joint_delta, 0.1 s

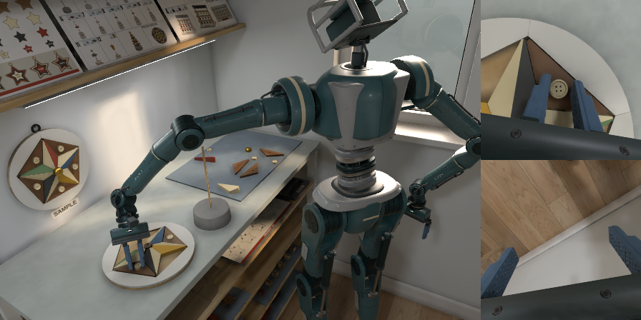R joints -43 38 -22 90 -163 36 -81, 38 -335 632, 0 2 -100, 95 33 1, 110. L joints 70 90 -145 46 121 -60 -54, -5 765 895, -54 2 -84, 4 100 0, 26. Torso joints 510. Base. Camera -926 670 1700, 84 -24 -48, -32 -95 -8

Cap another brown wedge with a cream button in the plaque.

R499500501502499501501500 L495495495497512505496499 B500500500
